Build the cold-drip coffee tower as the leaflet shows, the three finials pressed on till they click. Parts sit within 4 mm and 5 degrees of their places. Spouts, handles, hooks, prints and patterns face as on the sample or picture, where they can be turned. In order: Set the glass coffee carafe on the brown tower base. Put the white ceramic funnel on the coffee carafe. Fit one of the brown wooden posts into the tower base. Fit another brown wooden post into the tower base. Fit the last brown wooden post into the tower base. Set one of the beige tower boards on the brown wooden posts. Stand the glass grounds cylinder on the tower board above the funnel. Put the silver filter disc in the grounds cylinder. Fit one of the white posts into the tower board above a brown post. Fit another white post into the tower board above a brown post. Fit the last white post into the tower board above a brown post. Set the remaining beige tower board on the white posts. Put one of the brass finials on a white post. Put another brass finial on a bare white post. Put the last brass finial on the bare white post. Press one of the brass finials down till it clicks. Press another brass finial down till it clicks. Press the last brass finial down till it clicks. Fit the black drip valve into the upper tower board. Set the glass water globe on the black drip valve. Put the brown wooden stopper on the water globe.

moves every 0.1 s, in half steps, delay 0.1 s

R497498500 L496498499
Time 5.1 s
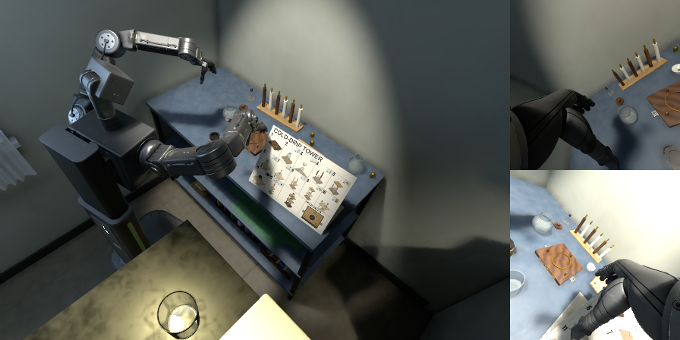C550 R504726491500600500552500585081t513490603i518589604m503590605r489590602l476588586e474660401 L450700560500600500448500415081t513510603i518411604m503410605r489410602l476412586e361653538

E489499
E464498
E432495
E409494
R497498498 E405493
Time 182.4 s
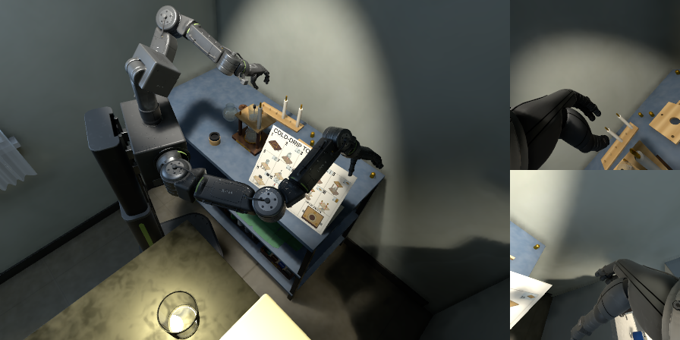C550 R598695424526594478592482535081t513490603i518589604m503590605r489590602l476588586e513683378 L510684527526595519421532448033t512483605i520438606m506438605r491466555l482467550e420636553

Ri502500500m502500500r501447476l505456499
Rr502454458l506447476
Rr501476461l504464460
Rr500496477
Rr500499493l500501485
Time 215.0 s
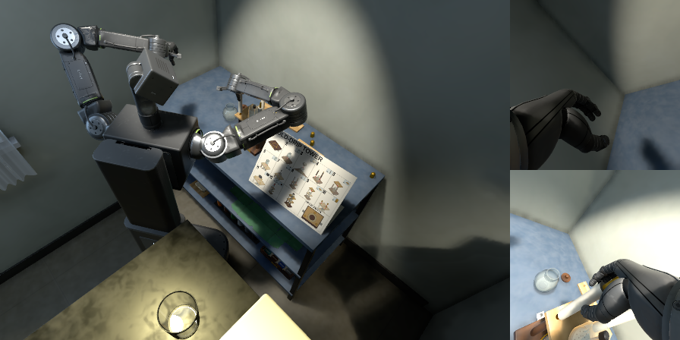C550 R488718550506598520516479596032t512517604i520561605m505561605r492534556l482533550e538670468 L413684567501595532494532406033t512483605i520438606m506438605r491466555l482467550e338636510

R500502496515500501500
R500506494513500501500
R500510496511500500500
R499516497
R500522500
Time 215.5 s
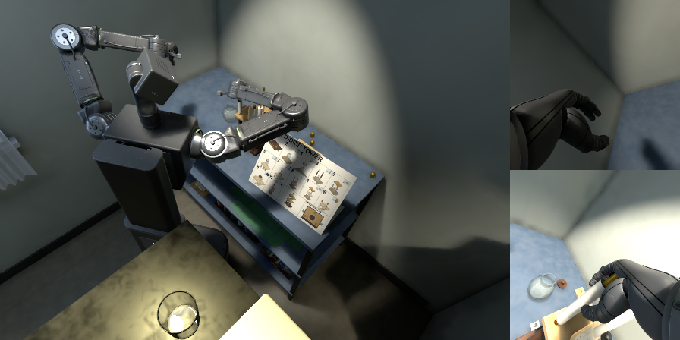C550 R488719550505596529516471594032t512517604i520561605m505561605r492534556l482533550e539672466 L413684567501595532494532406033t512483605i520438606m506438605r491466555l482467550e338636510

R499526502
R501532503
R501536503
R504540501i499501500
R502534501e499510508
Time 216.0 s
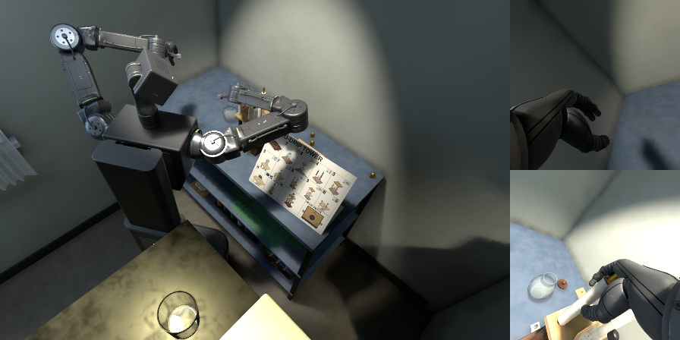C550 R488723550505595531516469594032t512517604i520561605m505561605r492534556l482533550e539675467 L413683566501595532494532406033t512483605i520438606m506438605r491466555l482467550e338636510

R503526499e497506507
R501522498m501501500e498502506
hold
hold
Ri500499501
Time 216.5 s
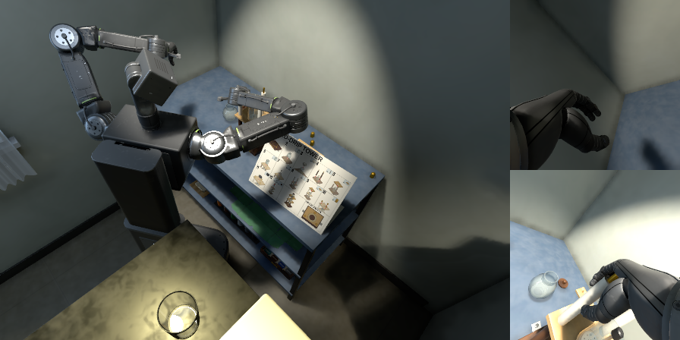C550 R488725550505595531515468593032t512517604i519562605m505562605r492534556l482533550e539675467 L413683566501595532494532406033t512483605i520438606m506438605r491466555l482467550e339636511

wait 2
R502520501
R502516501m499500501
R502504501
R502488501i501500499
R502468501m500499500
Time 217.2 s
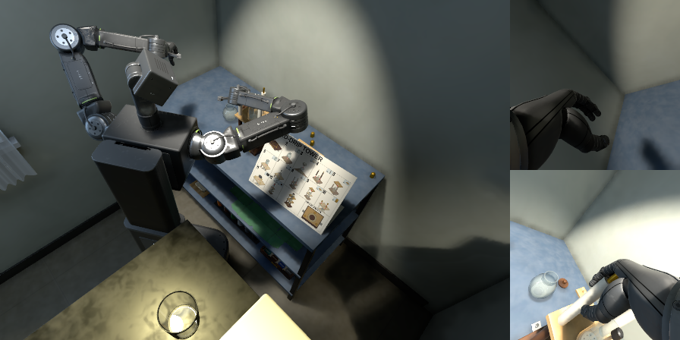C550 R488724551505595531515469594032t512517604i520561606m505562606r492534556l482533550e539675467 L413684567501595532494532406033t512483605i520438606m506438605r491466555l482467550e339636511

R501450498500500500500
R498434495
R498432495e498470489
R497430497e495468492
R498432499i499500500e495468492
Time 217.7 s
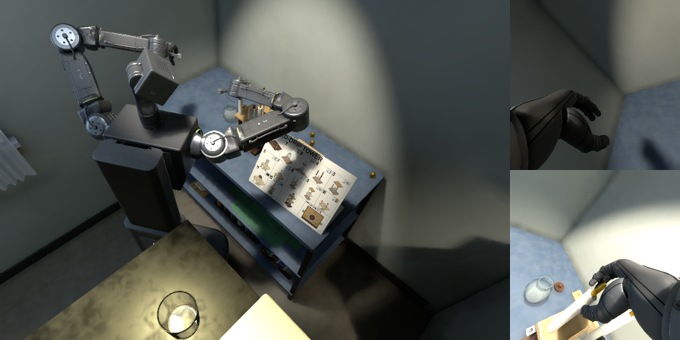C550 R488713551505595531515469594032t512517604i520561605m505561606r492534556l482533550e539670465 L413683567501595532494532406033t512483605i520438606m506438605r491466555l482467550e338636510

R500430500e495472492
R503426497e496474488
R518412492e500476477
R535398488e506478464
R556388483502500501500e507484453
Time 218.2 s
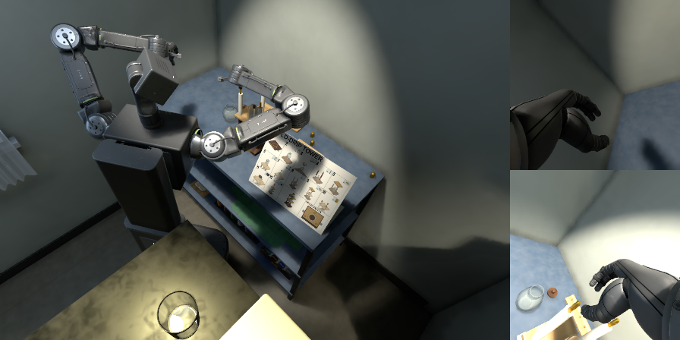C550 R490699550505595530515469594032t512517604i520561605m505561606r492534556l482533550e538666462 L413684567501595532494532406033t512483605i520438606m506438605r491466555l482467550e338636510

R570392480
R585410475503500499500
R589436474
R570480480
R544516487
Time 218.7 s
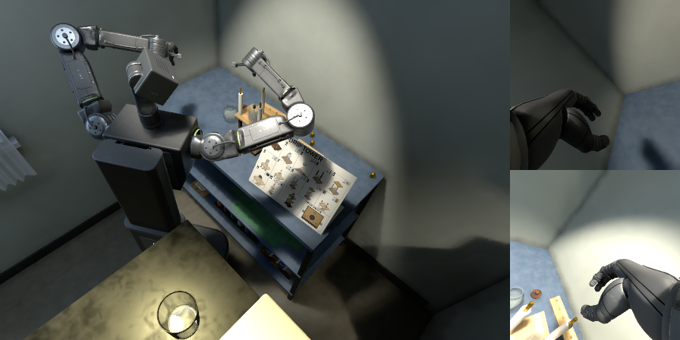C550 R507680546505595532515468593032t512517604i520561605m505561606r492534556l482533550e542667449 L413683567501595532494532406033t512483605i520438606m506438605r491466555l482467550e338636510

R517526494
hold
hold
R497500497
hold
hold
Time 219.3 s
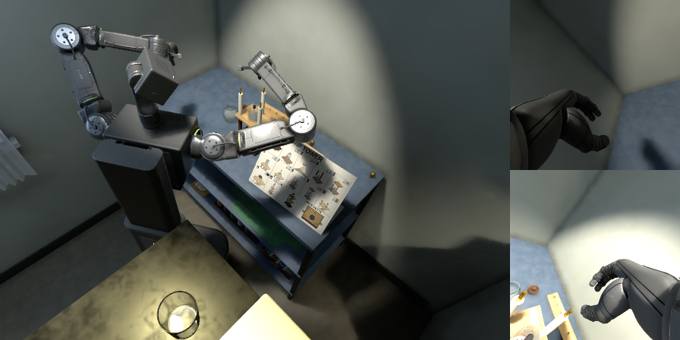C550 R510683545506595532515468593032t512517604i520561605m505561606r492534556l482533550e543669448 L413684567501595532494532406033t512483605i520438606m506438605r491466555l482467550e338636510

R498494499 L498494499
R498482499e498480499 L498482499e501484503
R496464499e498462499 L496464499e501466503
R497444497e498446499 L497446497e500450500
R497436497e499442502 L497436497e500446500
R497436497e499442502 L497436497e500446500
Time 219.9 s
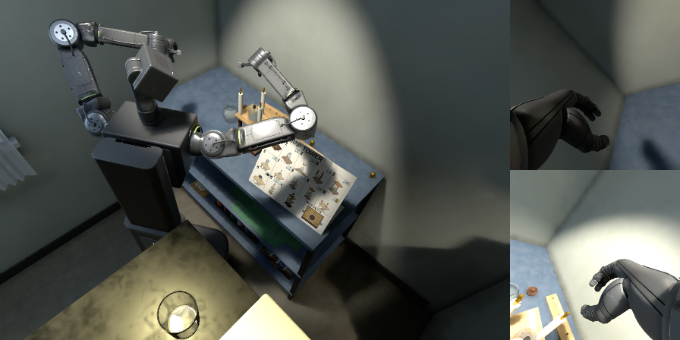C550 R510677545505595532515468593032t512517604i520561605m505561606r492534556l482533550e543662447 L413677567501595532494532406033t512483605i520438606m506438605r491466555l482467550e338629510

R498440499e499444502 L499440497e502446501
R498448499e499446502 L498448499e501448503
R498460499e502454501 L498462499e502452505
Re503472499
hold
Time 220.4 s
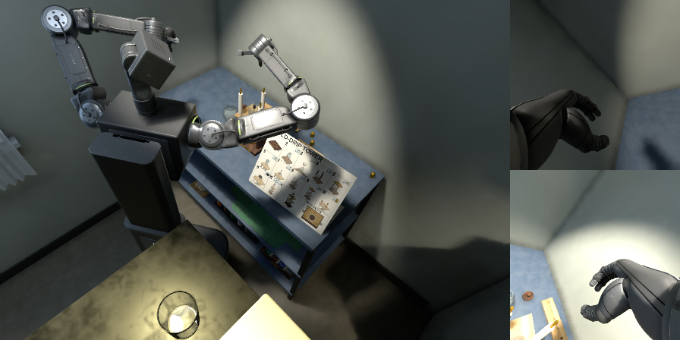C550 R510667545506595532515468593032t512517604i520561605m505561606r492534556l482533550e543653448 L413667567501595532494532406033t512483605i520438606m506438605r491466555l482467550e338620510

hold
hold
hold
B500499505
B499498515
B497497528
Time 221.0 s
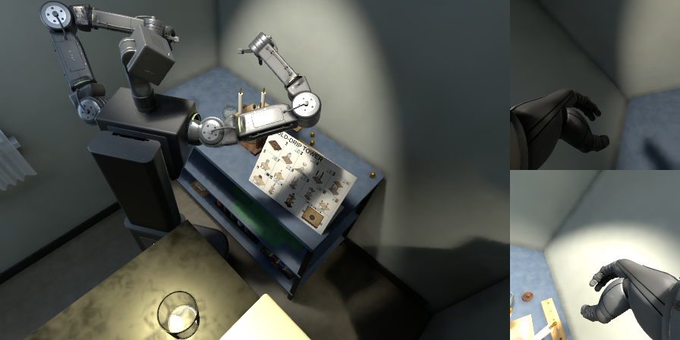C550 R509666546505595532514468594032t512517604i520561605m505561606r492534556l482533550e543651449 L412666567501595532495532405033t512483605i520438606m506438605r491466555l482467550e337618509

B496496540
B496494550
B495493560
B494492568
B494492574
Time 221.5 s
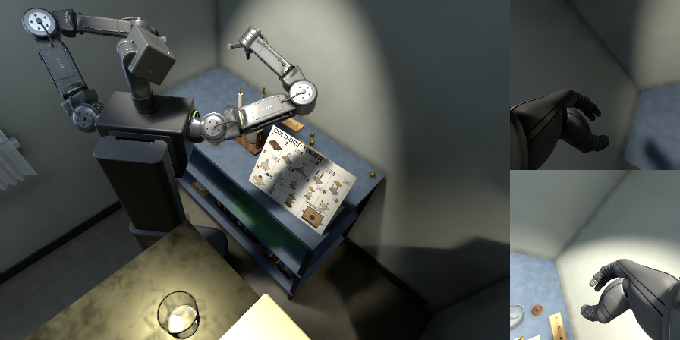C550 R493666557500595532500468595032t512517604i520561605m505561606r492534556l482533550e541651465 L394666563496595532509532406033t512483605i520438606m506438605r491466555l482467550e329618495

B494491577
B493491579
B493490579
B494491577
B494491573
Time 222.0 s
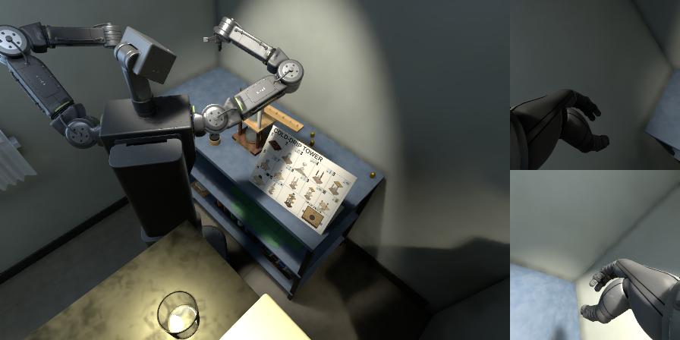C550 R456666571491595531471468590032t512517604i520561605m505561606r492534556l482533550e529651501 L360666546486595529537532413033t512483605i520438606m506438605r491466555l482467550e319618459

B495492566
B495493557
B496495547
B497496536
B498497524
